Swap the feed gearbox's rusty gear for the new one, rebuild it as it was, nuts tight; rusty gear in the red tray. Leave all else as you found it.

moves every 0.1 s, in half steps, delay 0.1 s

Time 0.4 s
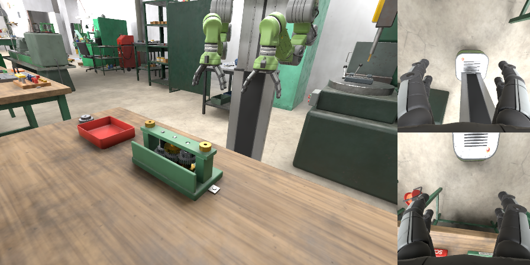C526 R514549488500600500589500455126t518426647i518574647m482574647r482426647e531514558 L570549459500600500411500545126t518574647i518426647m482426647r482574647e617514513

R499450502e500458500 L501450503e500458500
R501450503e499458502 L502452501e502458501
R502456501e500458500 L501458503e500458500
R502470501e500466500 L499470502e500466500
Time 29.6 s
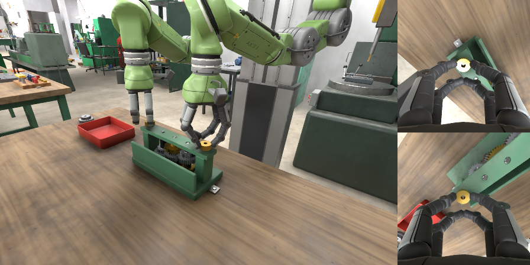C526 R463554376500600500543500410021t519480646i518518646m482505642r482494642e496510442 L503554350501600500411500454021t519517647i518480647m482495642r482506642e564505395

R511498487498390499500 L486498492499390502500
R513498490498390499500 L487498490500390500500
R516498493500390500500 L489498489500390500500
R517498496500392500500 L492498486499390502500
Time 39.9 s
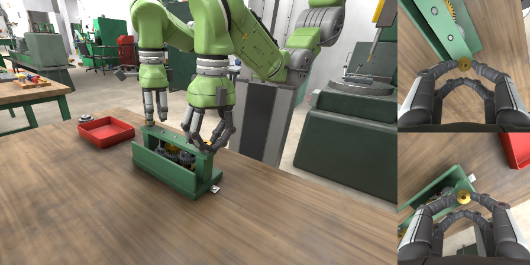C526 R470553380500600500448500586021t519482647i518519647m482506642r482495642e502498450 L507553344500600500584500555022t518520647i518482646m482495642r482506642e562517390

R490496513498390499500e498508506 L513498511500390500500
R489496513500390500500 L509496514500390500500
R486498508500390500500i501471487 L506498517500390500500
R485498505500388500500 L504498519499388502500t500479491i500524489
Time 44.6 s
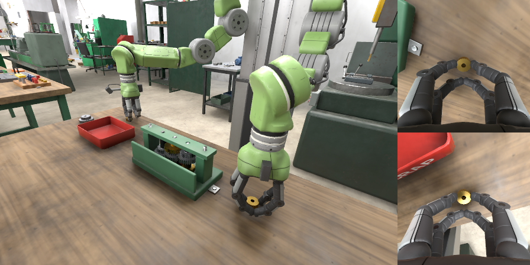C526 R430580450500600500449500586021t518482647i518519647m482506642r482495642e504513473 L531580327500600500598500478022t518518647i518481646m482494642r482506642e574520390

L502500501500506500500t500501500i500499500m500499500r500501500
Lt500501500i500499500m500499500r500501500
L502500501500502500500t500502500i500499500m500498500r500502500
L499492502t500502500i500498500m500498500r500502500
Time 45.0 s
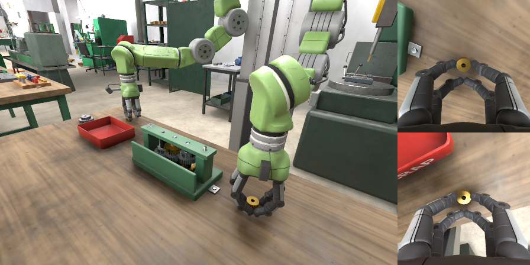C526 R430580451500600500449500586021t518482647i518519647m482506642r482495642e504513473 L531580327500600500597500475026t518521647i518478647m482492643r482508643e574520390

L499466502t500505500i500495500m500492501r500508501
L502438501499504502500t500510500i500490500m500482503r500517503
L499416504500520500500t500510499i500490500m500480503r500520503
L492408510500540500500i500494500m500484503r500516503
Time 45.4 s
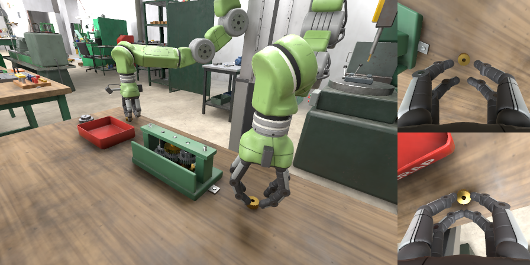C526 R430580450500600500449500586021t518482647i518519647m482506642r482495642e504513473 L531568327500600500595500469044t518530647i518470647m482477645r482522645e574516390

L475416520500562500500
L457430535501578498500m500495501r500505501
L437446551501584498500
L425460561500584500500
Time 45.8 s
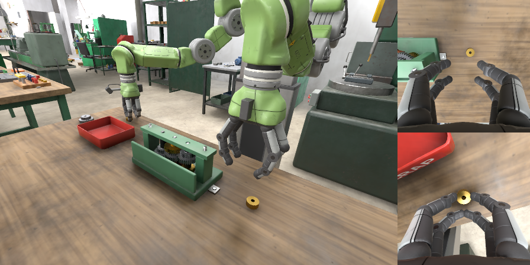C526 R430580450500600500449500586021t518482647i518519647m482506642r482495642e504513473 L522553334500600499565500424049t518533646i518468647m482468647r482532647e571508391

L418472567500584500500
L416482568502582501500
L413490569502584501500
L416496568500584500500
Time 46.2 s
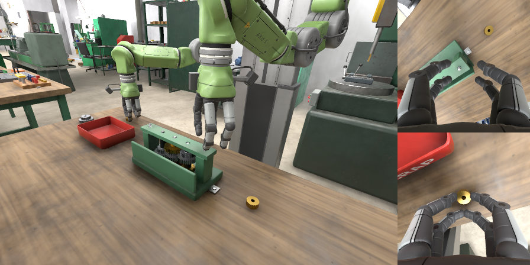C526 R430580451500600500449500586021t518482647i518519647m482506642r482495642e504513473 L503548349500600500507500400049t518533646i518468647m482468647r482532647e563503394

L418500567500584500500
L424506563501580503500e457482511
L447524544501570503500e471494508
L472542523501556503500e487508506
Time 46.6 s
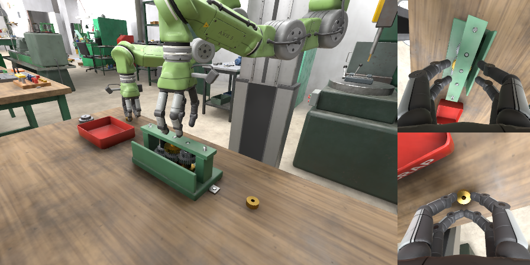C526 R430580451500600500449500586021t518482647i518519647m482506642r482495642e504512473 L486551361501600500449500414049t518533646i518468647m482468647r482532647e554500396

L493542508501532503500
L502530501
Rt500519492i499471487 L504514500
Ri499471487 L504504500
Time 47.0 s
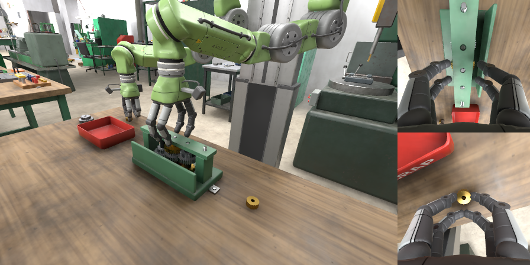C526 R430580451500600500449500586021t518482647i518519647m482506642r482495642e504513473 L485558362500600500438500422049t518533646i518468647m482468647r482532647e554502397

Ri499471487
Ri499471487
Ri499471487
Ri499471487
Ri499471487
Ri498471487 L504498500
Ri498471487
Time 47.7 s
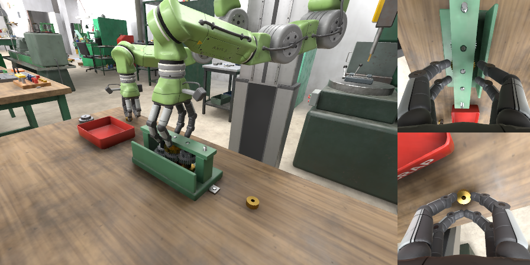C526 R430580451500600500449500586021t518482647i518519647m482506642r482495642e504513473 L485558362500600500438500422049t518533646i518468647m482468647r482532647e554502397

Ri498471487
Ri498471487
Ri498471487
Ri498471487 Lt500495501i500505500m500505500r500495500
Ri498471487 Lt500490501
Ri498471487 Lt500495500i500505500m500505500r500495500
Ri498471487 Lt500495500i500505500m500506500r500495500
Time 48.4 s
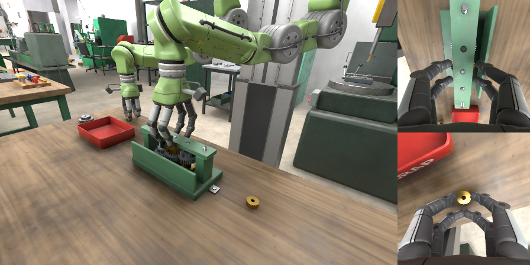C526 R430580451500600500449500586021t518482647i518519647m482506642r482495642e504513473 L485558362500600500438500422039t518526647i518471647m482471647r482528647e554503397

Ri498471487 Lt500498499i500502499m500502499r500498499
Ri498471487 Lt500489497i500514496m500514496r500487496
Ri498471487 Lt500480493i500526491m500526491r500476491
Ri498471487 Lt500475490i500533486m500533486r500469487
Ri498471487 L502496501m500533486
Ri498471487 L502494501
Ri498471487 L502486501
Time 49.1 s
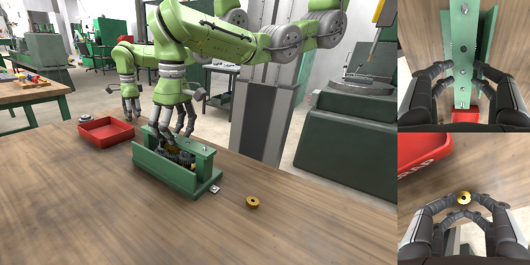C526 R430580451500600500449500586021t518482647i518519647m482506642r482495642e504513473 L485558362500600500438500422034t518523646i518474646m482474646r482523646e554503397

Ri498471487 L502472501
Ri498471487 L503462499
Ri498471487 L503458497
Ri498471487 L507464477
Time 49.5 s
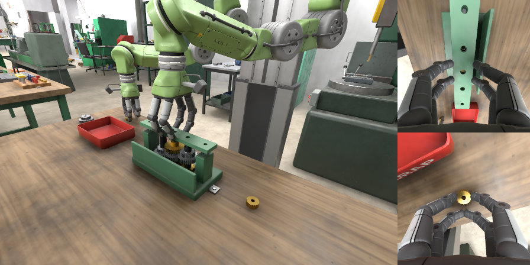C526 R430580451500600500449500586021t518482647i518519647m482506642r482495642e504513473 L486552362500600500438500422034t518523646i518474646m482474646r482523646e554500397

Ri498471486 L512474447
Ri498471486 L519486424
Ri498471487 L519494413
Ri498471487 L519500413
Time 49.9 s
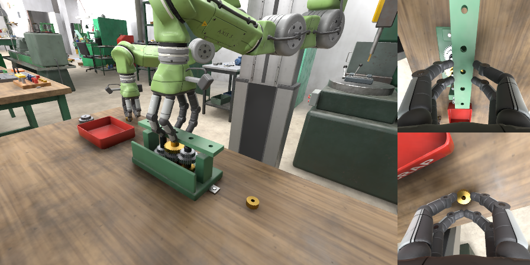C526 R430580451500600500449500586021t518482647i518519647m482506642r482495642e504513473 L488549347500600500438500422034t518523646i518474646m482474646r482524646e552497389

Ri498471487 L520504415
Rt501520492i497471487 L521508418
Ri497471487 L519514419
Ri497471487 L518526421
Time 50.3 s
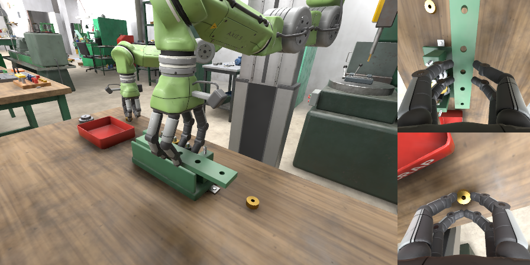C526 R430580450500600500449500586021t519482647i518519647m482506642r482495642e504513473 L492553328500600501438501422034t518523646i518474646m482474646r482523646e550494379

Ri497471487 L517538427
Ri497471487 L515552439
Ri498471487 L511566455
Ri498471487 L508574475
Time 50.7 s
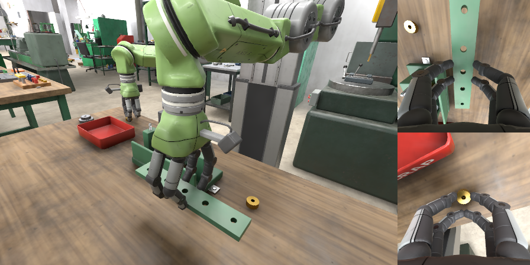C526 R430580450500600500449500586021t519482647i518519647m482506642r482495642e504513473 L495565314500600501438501422034t518523646i518474646m482474646r482524646e548495370

Ri498472487 L504576491
Ri498472487 L500562500
Ri498471487 L500540504
Ri498471487 L500518504
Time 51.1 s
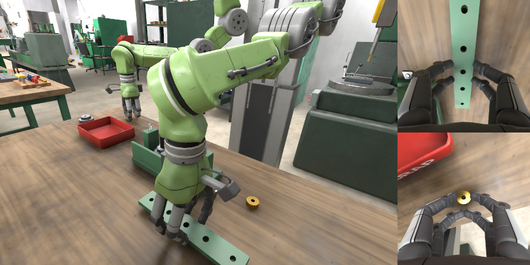C526 R430580450500600500449500586021t519482647i518519647m482506642r482495642e504513473 L496579312500600501438501422034t518523646i518474646m482474646r482524646e547497367

Ri498472487 L501504503
Ri498472487
Ri498472487
Ri498471487
Ri498471487
Ri498472487
Ri498472487 L500494504
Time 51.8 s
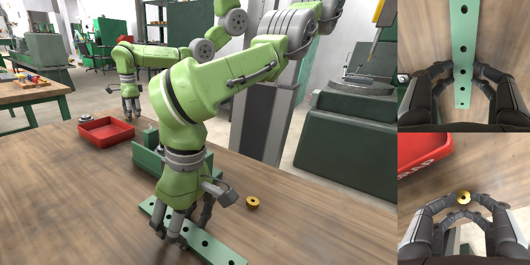C526 R430580450500600500449500586021t519482647i518519647m482506642r482495642e504513473 L495581312500600500438500422034t518523646i518474646m482474646r482523646e547498367

Ri498472487
Rt499520492i499472487
Ri499472487
Ri499472487
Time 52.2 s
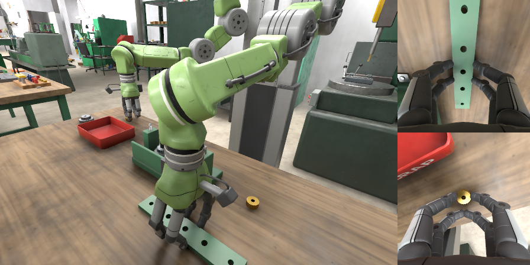C526 R430580450500600500449500586021t519482647i518519647m482506642r482495642e504513473 L495581313500600500438500422034t518523646i518474646m482474646r482523646e546498367

Ri499472487 L504498501t500482494i500525491m500525491r500478492
Ri499472487 L504496501t500494498i500509498m500509498r500492498
Ri499472487 Lt500501500i500499500m500499500r500501500
Ri499472487 L501492503t500501500i500499500m500499500r500501500
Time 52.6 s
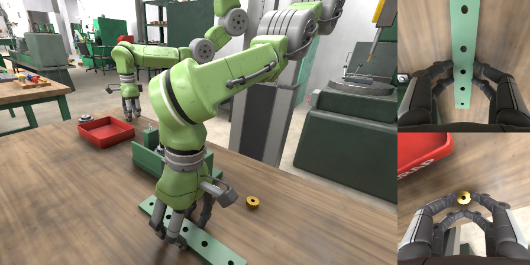C526 R430580450500600500449500586021t518482647i518519647m482506642r482495642e504513473 L495581313500600500438500422036t518525647i518473647m482473647r482525646e547498367

Ri499472487 L501488503t500501500i500499500m500499500r500501500
Ri499472487 L503470503t500502500i500499500m500499500r500502500
Ri498472487 L503446503500502500500t500505500i500497500m500497500r500504500
Ri498472487 L505424504500510500500i500498500m500498500r500504500
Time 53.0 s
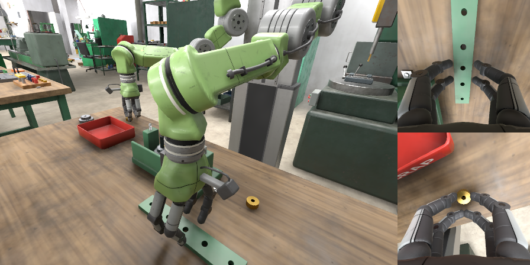C526 R430580451500600500449500586021t518482647i518519647m482506642r482495642e504513473 L495574313499600500437499422041t518527647i518471647m482471647r482527646e547497369

Ri498472487 L503412510501520498500
Ri498472487 L503418525501534498500r500502500
Ri498472487 L502430544501546498500
Ri498472487 L504446568501550498500
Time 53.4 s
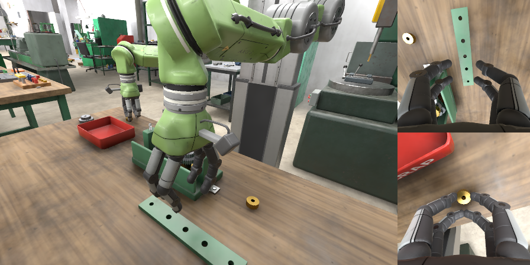C526 R430580450500600500449500586021t518482647i518519647m482506642r482495642e504513473 L495556317500600499421499439045t518530647i518470647m482470647r482530646e550494373

Ri498472487 L503458587503552499500
Ri498472487 L503474598503552499500
Ri498472487 L502486600501552498500
Ri498472487 L501496601501552498500
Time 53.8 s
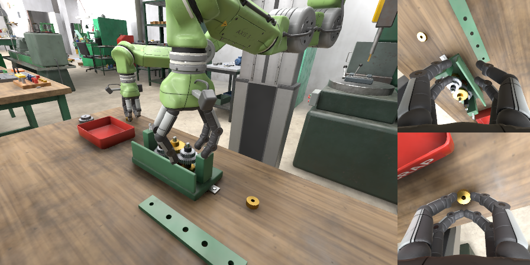C526 R430580451500600500449500586021t518482647i518519647m482506642r482495642e504513473 L495550338500600499403499474045t518530647i518470647m482470647r482530646e555496386

Ri498472487 L502500600503552499500
Ri498472487 L502508593503552499500
Ri498472487 L502518578503550499500
Ri498472487e498502499 L503536548503538499500e515498523
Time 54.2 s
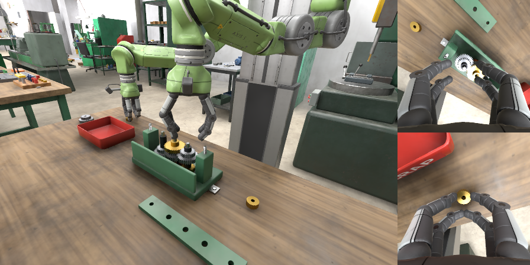C526 R430580451500600500449500586021t518482647i518519647m482506642r482495642e504513473 L495551357500600499401500512045t518530647i518470647m482470647r482530646e561498397

Ri498472487 L503550520501524498500
Ri498472487 L502544505500512500500
Ri498472487 L502528501
Ri498472487 L502512501
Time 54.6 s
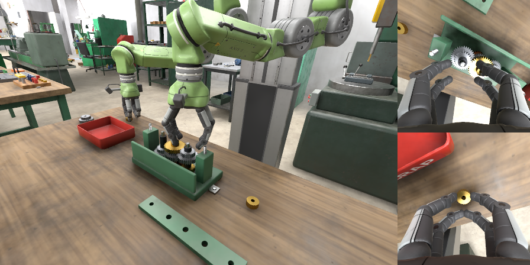C526 R430580450500600500449500586021t518482647i518519647m482506642r482495642e504513473 L495560360500600500403500524045t518530647i518470647m482470647r482530646e562499398

Ri498472487
Ri498472487 Lr500501501
Ri498472487
Ri498472487
Ri498472487
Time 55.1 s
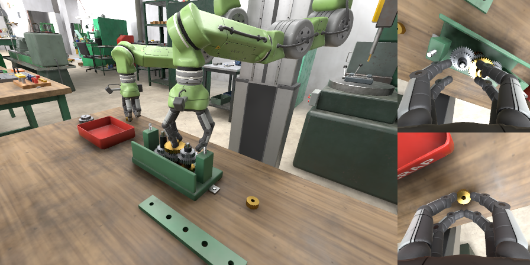C526 R430580451500600500449500586021t518482647i518519647m482506642r482495642e504513473 L495561360500600500403500524045t518530647i518470647m482470647r482531647e562500399

Ri498472487 L503500499
Ri498472487
Ri498472487 L503500499
Ri498472487 Lr500500499
Ri498472487
Ri498472487
Ri498472487
